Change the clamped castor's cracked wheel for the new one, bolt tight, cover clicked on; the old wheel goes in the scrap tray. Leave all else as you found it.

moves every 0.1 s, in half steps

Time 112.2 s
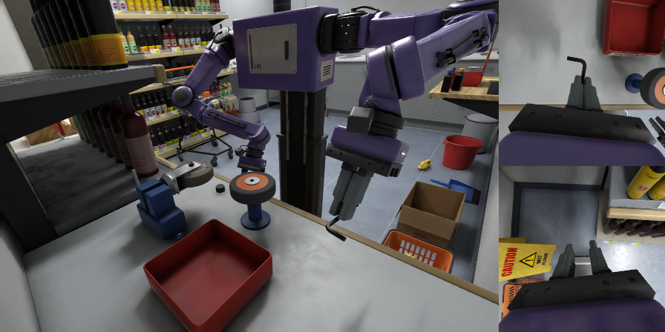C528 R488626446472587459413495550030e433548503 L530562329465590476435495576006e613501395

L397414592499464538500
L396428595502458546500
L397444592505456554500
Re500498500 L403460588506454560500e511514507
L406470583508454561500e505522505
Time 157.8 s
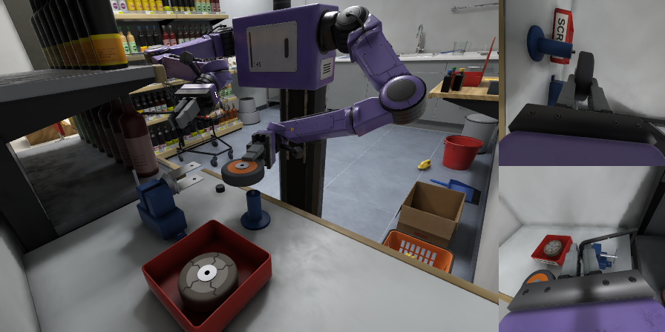C528 R456538386463534414408500540012e419508494 L494567384457500410500400500027e588539398

L437516617498516500500e440556536
L432512598500514500500e436550537
L429508572
L429504546500508500500
L437502514
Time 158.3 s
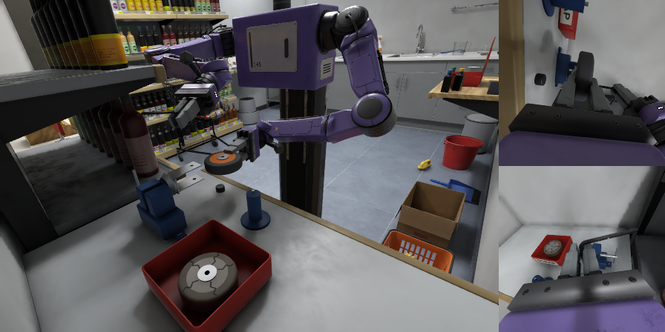C528 R456538386463534414408500540012e419508494 L480569402449500414500400500027e576549405

L448500489
L458500471
L466498468
L477498477
hold
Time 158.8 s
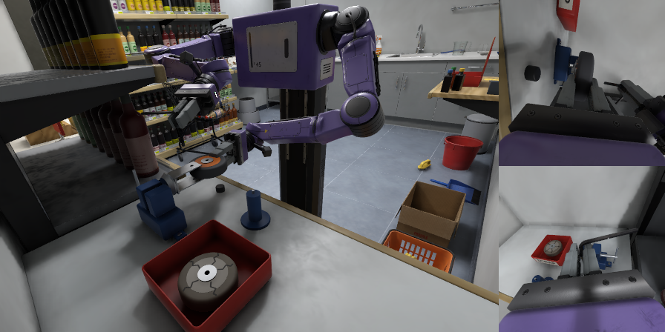C528 R456538386463534414408500540012e419508494 L471570399448500414500400500027e569547404

hold
hold
hold
L497498494
L493498491
L490498489
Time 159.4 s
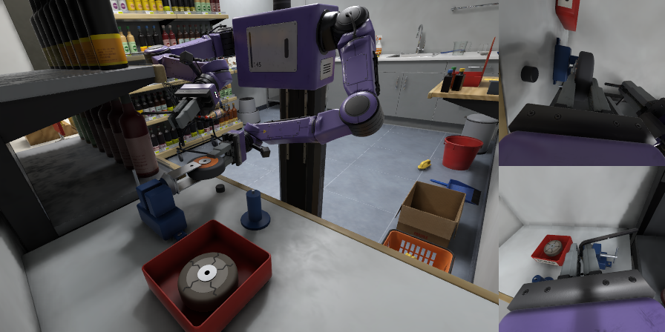C528 R456538386463534414408500540012e419508494 L470570397448500415500400500027e569547404

L490498489
L493498491
L493498493
L495498495
hold
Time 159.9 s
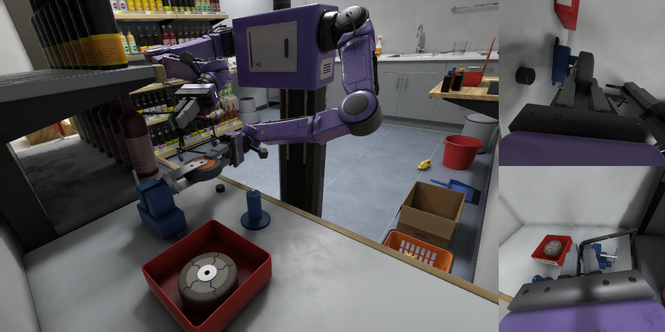C528 R456538386463534414408500540012e419508494 L469570396448500415500400500027e567546403

hold
hold
hold
L491500491
L481500480500500502500
L474498473
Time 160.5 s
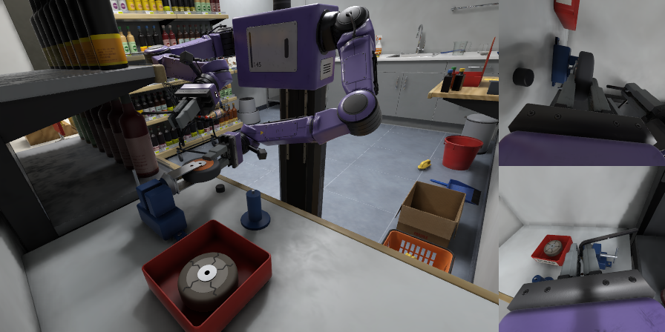C528 R456538386463534414408500540012e419508494 L467570394448500414500400500027e567546403

L472498473e486498502
L481498480
hold
hold
L500498500
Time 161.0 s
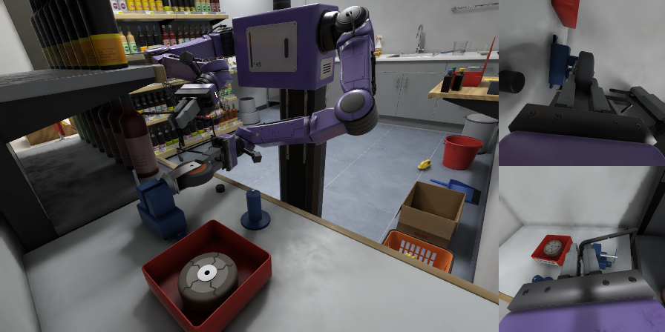C528 R456538386463534414408500540012e419508494 L464570390448500415501400500027e565545403

hold
hold
L500500500500500500522
hold
hold
L500500500
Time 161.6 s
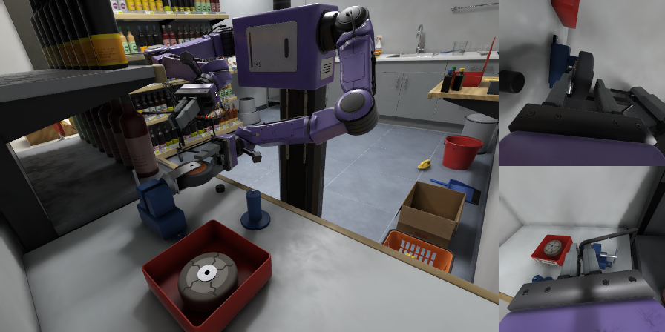C528 R456538386463534414408500540012e419508494 L464570390448500415501400500049e565545403

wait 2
L505500509
L516500526
L535496534501500492500
L558488527499502480500
L575478500499508460497
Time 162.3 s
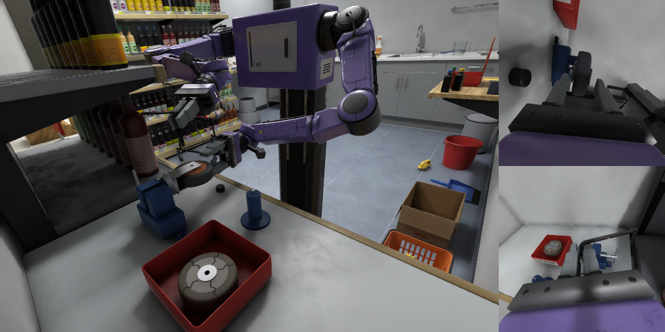C528 R456538386463534414408500540012e419508494 L468569394448502415497400499049e568545403

L582470465500514439500
L573466444498522426491
L553466441497530420500
L534470449497538420489e584408461
L520472457497542420500
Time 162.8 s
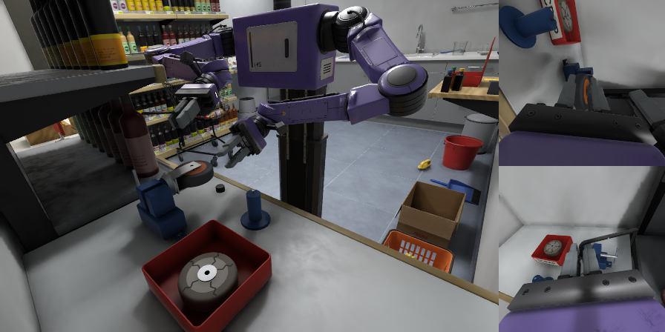C528 R456538386463534414408500540012e419508494 L481563386442528423451413505026e586530393

L517472461500544421490
L517474463500546421500
R504506497 L517474463500546421492
R509516491 L517474463500546421500
R514528486 L516480466502548423494
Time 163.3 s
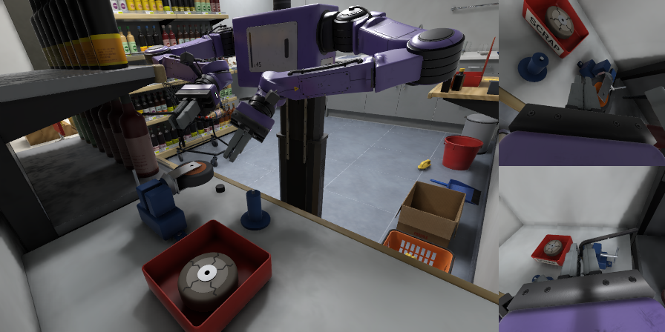C528 R456539386462534414408500540012e419509493 L484558378446559440417451527006e594513388

R520538481 L512488466502554427500
R518540483 L504500471505560433500
R515538488 L499512474508566438500
R507530495 L493518479511566444500e469478492
Re504516499 L491522481512562452500e463484495
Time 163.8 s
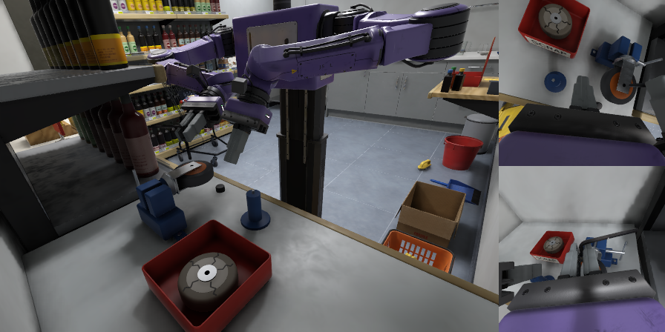C528 R459546383462534414408500540012e422512490 L485558371460583462421489560000e591503386

L492520485511554460500
L494516489508544471500
L497510492505530479500
hold
hold
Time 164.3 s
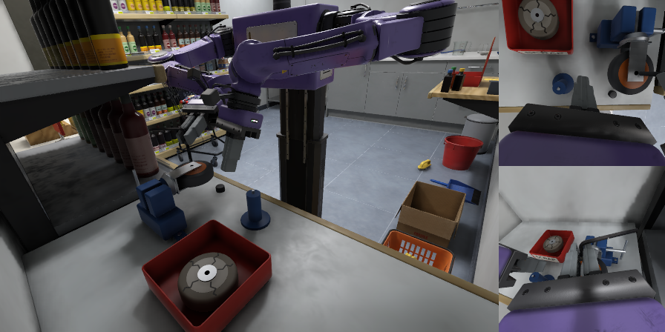C528 R459547383463534414408500540012e423514490 L484561369470593477440500580000e584501385

hold
R500500500
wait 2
R500504500502500502500
R500510500503500504500
R500514500503500504500
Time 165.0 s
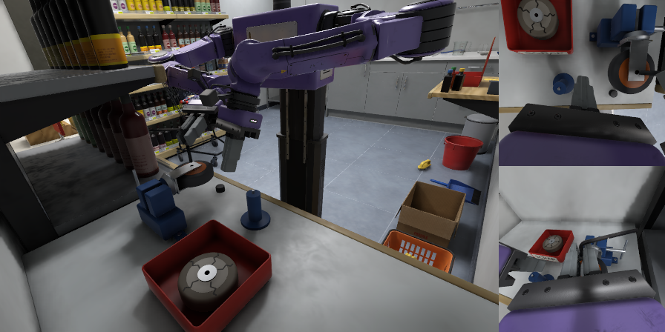C528 R459547383462534414408499540012e423514490 L484561369470593478440500580000e584501385

R500514500
R500512500
R500510500
hold
hold
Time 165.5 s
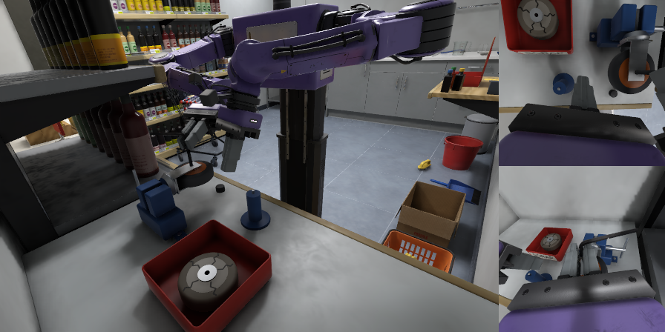C528 R459550383462535414408498540012e423515489 L484562369470593478440500580000e584501385

hold
hold
R500508500
R500516500
R500528500
R500536502
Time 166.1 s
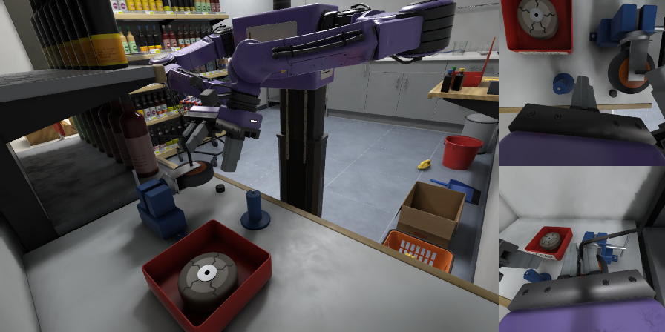C528 R459552383462535414408498540012e424516489 L484562369470593478440500580000e584501385

R500538502
R502534502
R502530500
R500526500
hold
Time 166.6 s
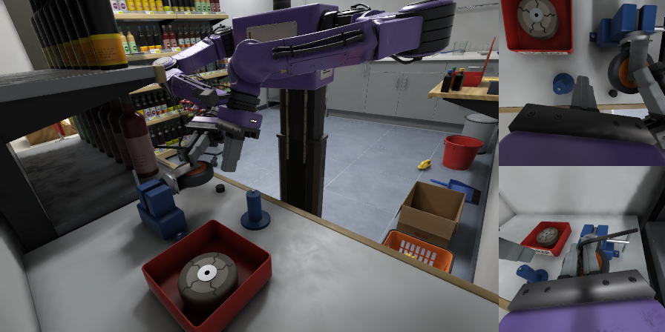C528 R459559383462535414408498540012e425519489 L484561369470593478440500580000e584501385

hold
hold
hold
hold
R500500500500500500516 L482494500
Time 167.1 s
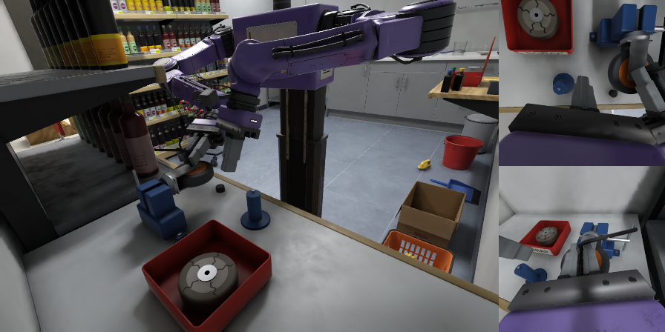C528 R459560383462535414408498540012e425520489 L484562369470593478440500580000e584501385

L460488499
L430480501503500496500
R501500504 L410478504509500489500
R507498519 L408484506513500480500
R517496540 L418490507517500476500
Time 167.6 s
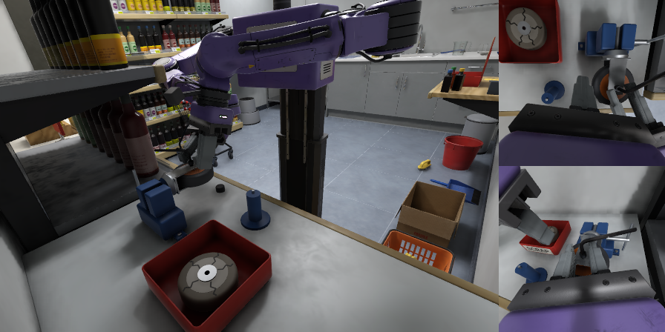C528 R460560384462535414408498540028e425520490 L470558369477596483440500580000e569499386

R532496570502500500500 L428494504513500480500
R543500595504500499500 L432496501
R554512618510502497500e483500524 L432496503
R560526631513504494500 L430498507
R563546637519506489500 L430500519
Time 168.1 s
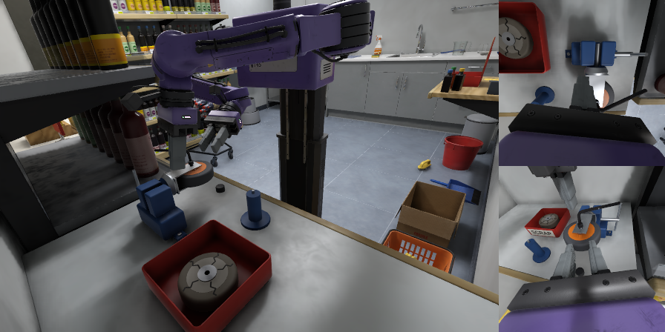C528 R469562405462540416408498540028e421519494 L456558369484598488440500580000e548498391

R563560637522506487500 L434500531
R558582630528506486500 L441500544
R552602618530508486500 L451500553
R544624601534508485500 L464500561
R536640586534510483500 L479500571
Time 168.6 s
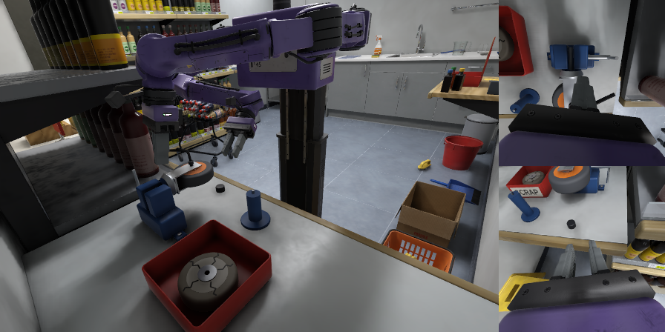C528 R479581428463558428410498544028e423524495 L445558379484598487440500580000e537498397

R530650575536510483500e525574523 L501500581
R528654571536510483500e528578531 L524500588
R527654569536508483500 L558500587
R529650567534508483500 L591498577
R526640561532508484500 L618500541e608500449
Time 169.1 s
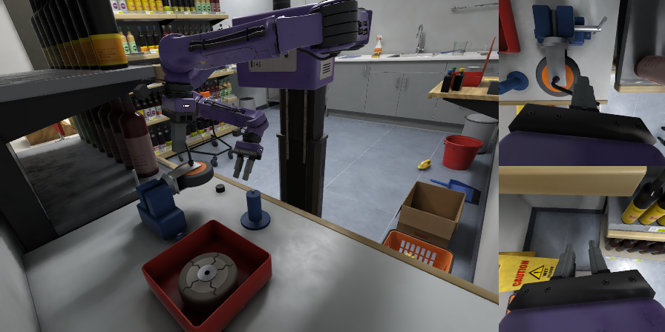C528 R485611442467578447413497549028e429539500 L453558395483598486440501580000e544497393

R524624555528506486500 L631500499
R520598544523504489500 L616502446
R514574532517504492500 L584502404
R509544519 L530502379
R503522510505502495500 L477500376
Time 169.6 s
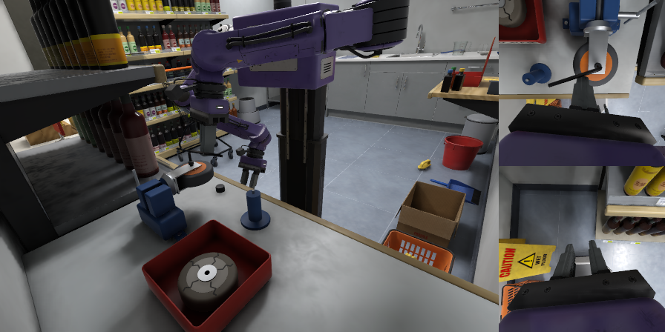C528 R488628450470586459415495552028e434547504 L471558382483598487440500580000e563497386

L424500401
L389500442
L375500501
L384498554
L423498601
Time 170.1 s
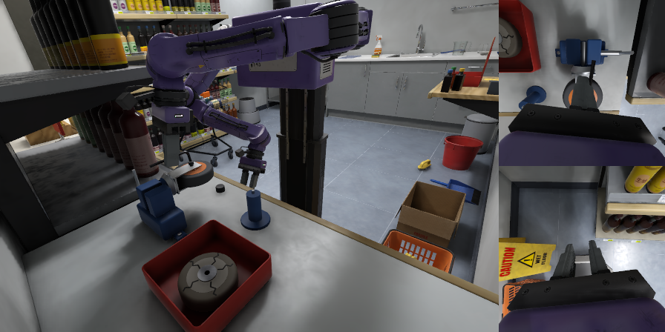C528 R488629450471587459415496552028e434547504 L452558375484598488440500580000e544498393

L468498625
L528500621
L578500599
R500500500 L614500551
L628500503e621500454
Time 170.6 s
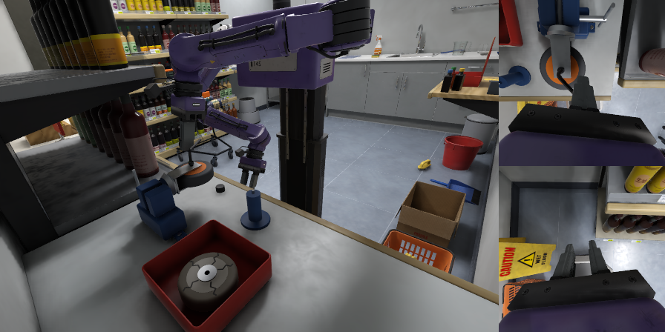C528 R488629450471587459415496552028e434547504 L459558396483598486440501580000e549496391

L614502446
L582502404
L528502379
L473502376
L421502404
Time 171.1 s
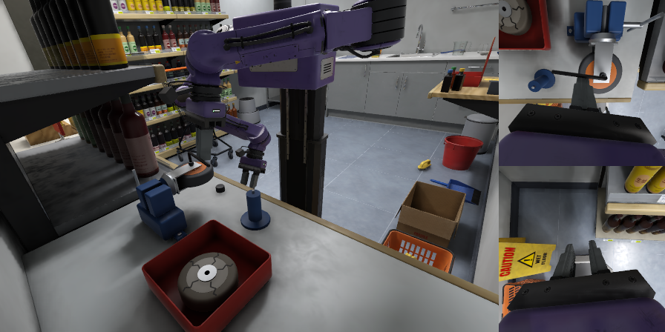C528 R488629450471587459415496552028e434548504 L470558379483598487440500580000e562497387

L387500442
L380500494
L393498532
L424498548
L452498547
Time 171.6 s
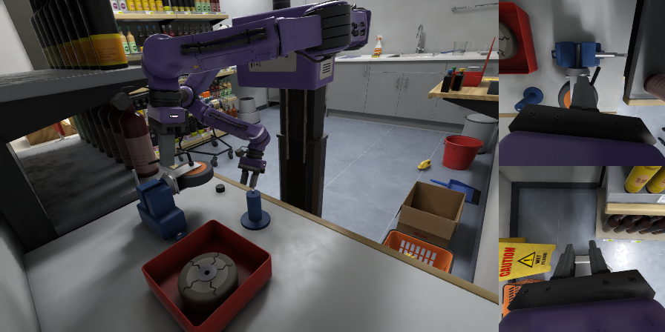C528 R488629450471587459415496552028e434548504 L448559377484598488440500580000e541498395

L476498531
hold
L497500506
hold
hold
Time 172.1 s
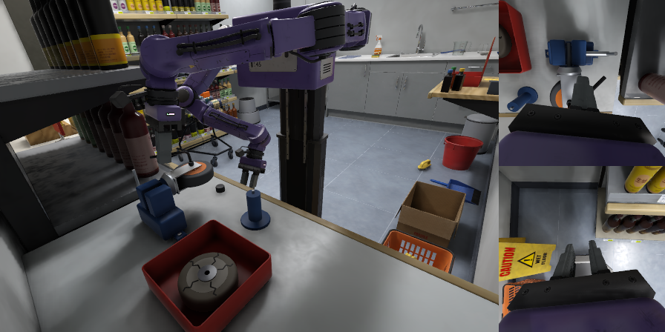C528 R488629450471587459415496552028e434548504 L446559380483598487440500580000e539498396

hold
L497500521
L498500543
L512500573
L534500590
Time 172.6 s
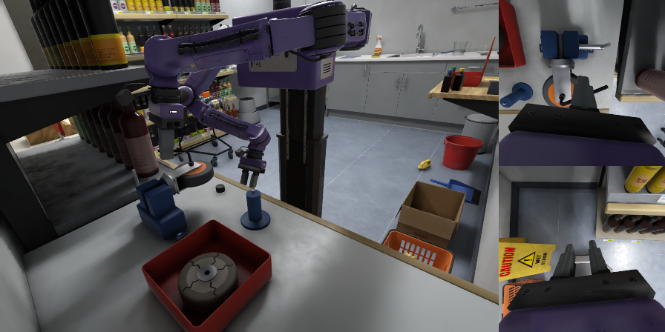C528 R488629450471587459415496552028e434548504 L447559387483598487440500580000e539497396

L572500585
L605500563e591498456
L625502516
L625502467
L594500419
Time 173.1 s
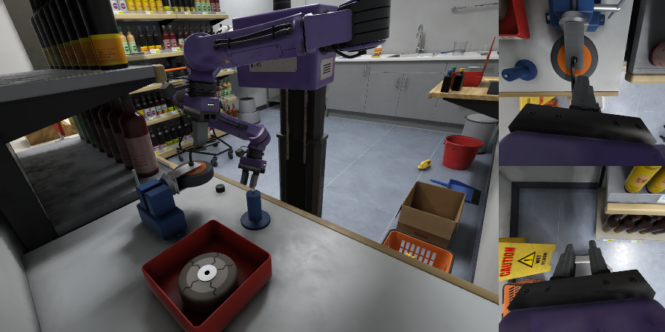C528 R488629450471587459415496552028e434548504 L467559393483598487440500580000e556496388

L554500388
L498500377
L447502388
L403502426
L379500470
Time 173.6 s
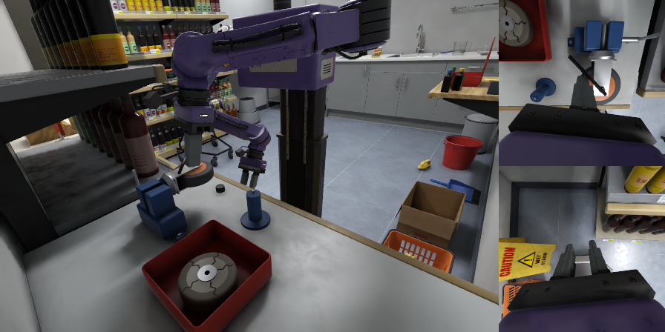C528 R488629450471587459415496552028e434548504 L462559373484598488440500580000e557497388

L381500528
L399498576
L444500612
L493500626
L549500612
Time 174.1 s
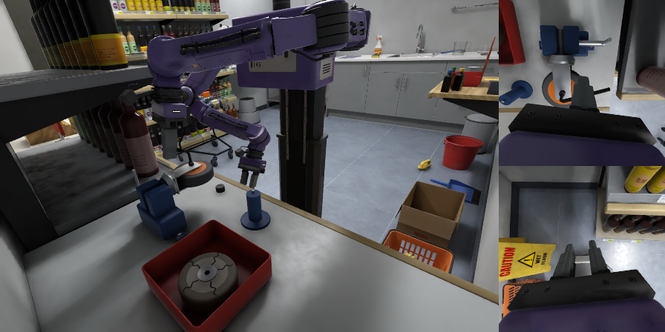C528 R488629450471587459415496552028e434548504 L448559389484598487440501580000e540497395

L594500584
L621500532e607494454
L627500483e621502456
L602500430
L567500394
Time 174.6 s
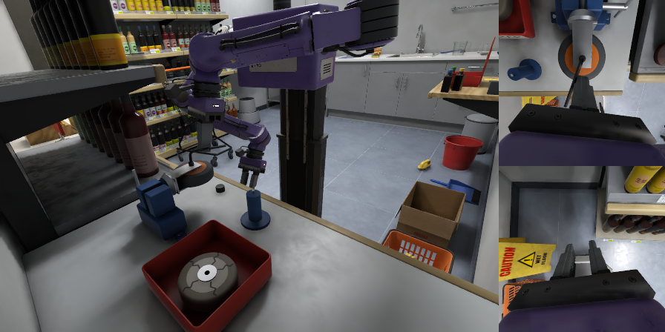C528 R488629450471587459415496552028e434548504 L469559390483598487440500580000e560496387

L516502377
L472502379
L432500396
L407500422
L397498455
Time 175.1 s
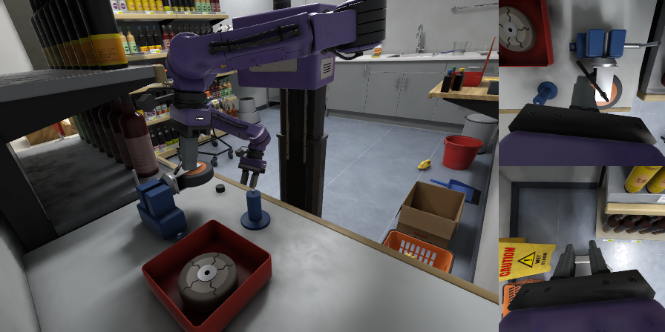C528 R488629450471587459415496552028e434548504 L461559369484598488440500580000e555497389

L399498485
L409498512
L421498531
L437500545
L449500553
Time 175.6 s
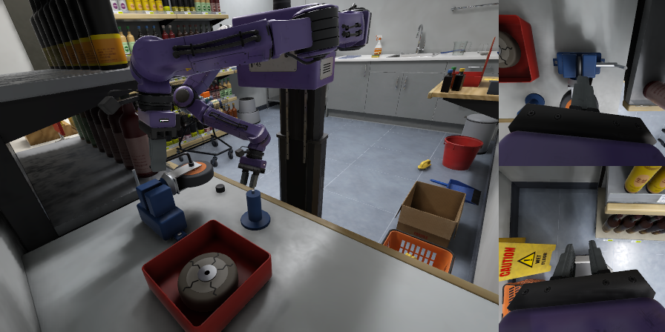C528 R488629450471587459415496552028e434548504 L446559371484598488440500580000e536498398

L462500560
L472500562
L484500563
L490500560
L495500555
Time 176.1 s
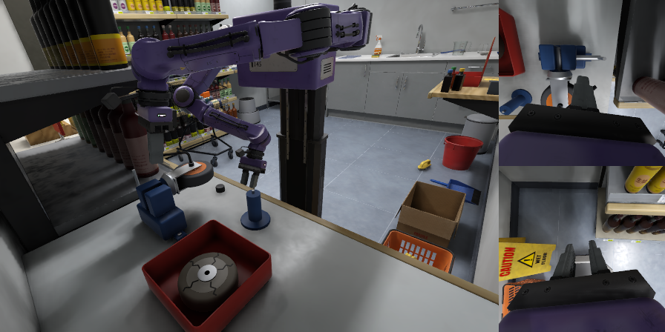C528 R488629450471587459415496552028e434548504 L441559383483598486440501580000e533498400

L496500549
L495500539
R499500504500500500500
L491500523
hold
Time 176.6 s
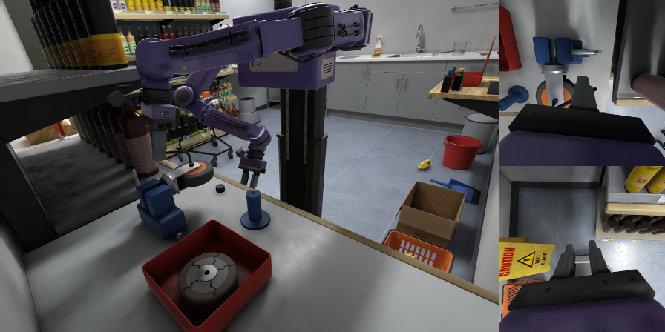C528 R488629450471587459415495552028e434548504 L441559386484598486440501580000e533497400

hold
hold
L495500521
R498498502 L497500525
hold
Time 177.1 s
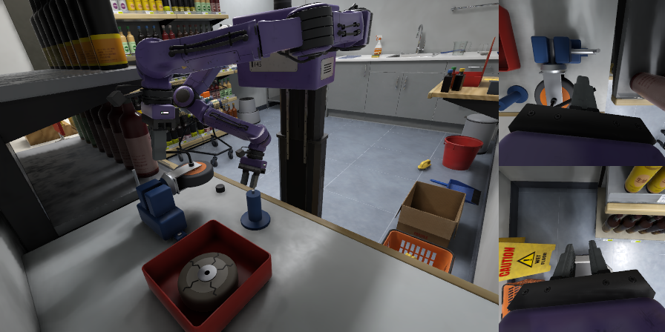C528 R488629450471587460415495552028e434548504 L441559387483598486440501580000e533497400

hold
L497500521
hold
hold
hold
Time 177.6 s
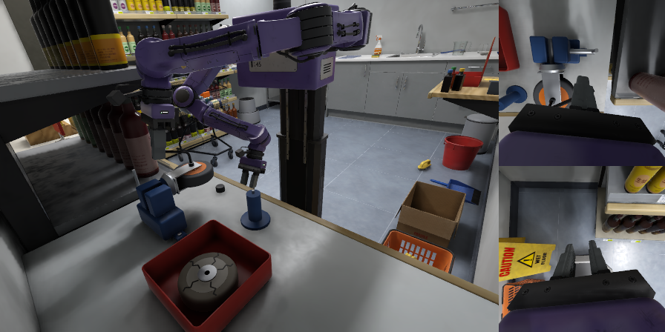C528 R488629450471587460415496552028e434548504 L440559387483598486440501580000e533497400

L501502520
L501502522
hold
L501502522
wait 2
L498502502
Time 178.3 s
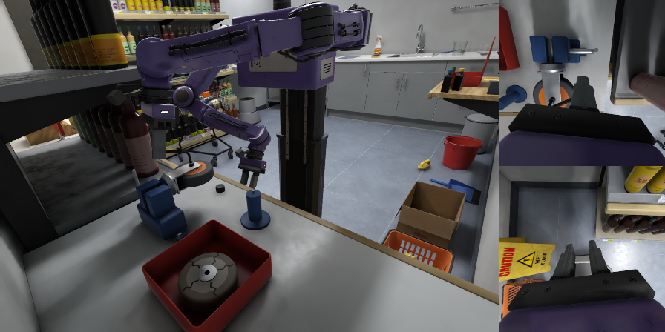C528 R488629449471587460415496552028e434548504 L441559387483597486440501580000e533497400

L494498485
L494480483
L496460486500498502500
L501444496496484513500
L509442505492466527500
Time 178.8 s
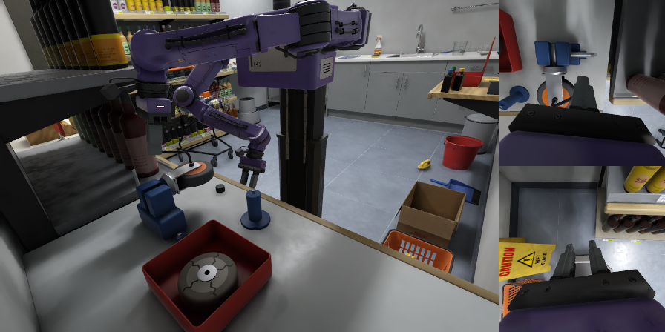C528 R488629450471587459415496552028e434548504 L440554386482597486438500579000e533495400

L514454514485448542500
L517470520483434553500e571508456
L519482524482428559500
L519488524482424561500
L521488523480424563500
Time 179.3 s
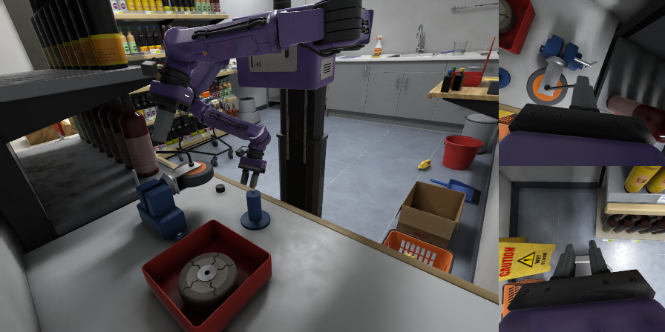C528 R488629450471587459415496552028e434548504 L443548388464586465416485552000e546495392

L523488523480424563500
L525488523481426567500
L525494521483430571510
L525502521486438579509
L523510519487448584515
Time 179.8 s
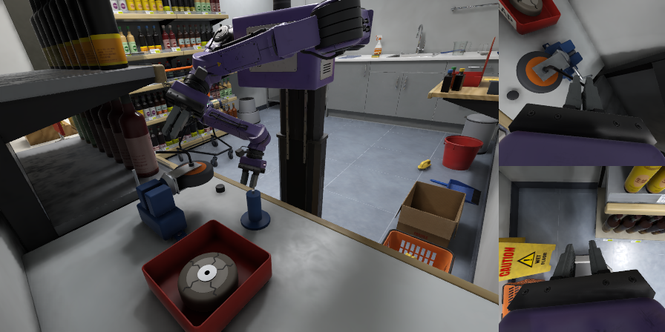C528 R488629450471587459415496552028e434548504 L448547393456561434414450511010e545497393

L522516517488456590500
L522522517488462592509
L524522517488466592500
L522522515488470590503
L517522506489474582500
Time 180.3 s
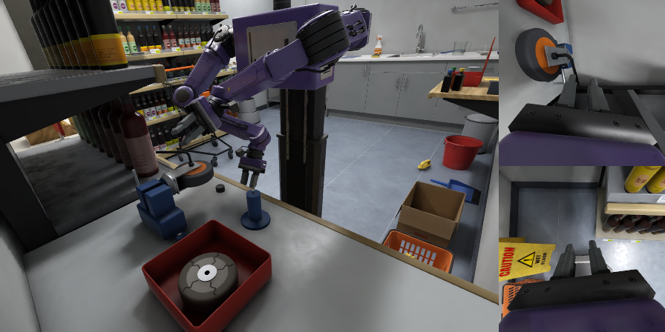C528 R488629450471587459415496552028e434548504 L453551396453521414464407497024e539503396

L509522493491480570500e467546529
L496524470493486551500e492558515
L486522453494492533500e513568504
L481516446496496519500e518556500
L481510450e522538495
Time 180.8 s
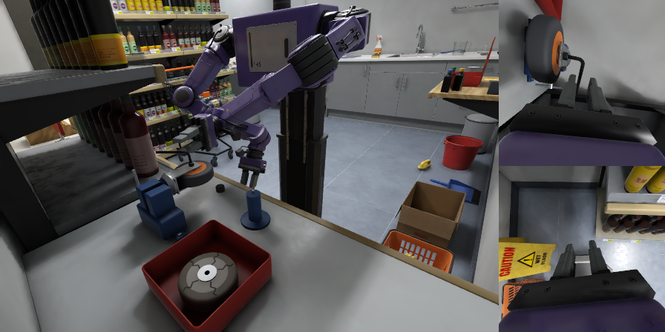C528 R488629450471587459415496552028e434548504 L452555391458501409499400500024e536514400

L486504468e514518496
L492502483500500500475
hold
hold
hold
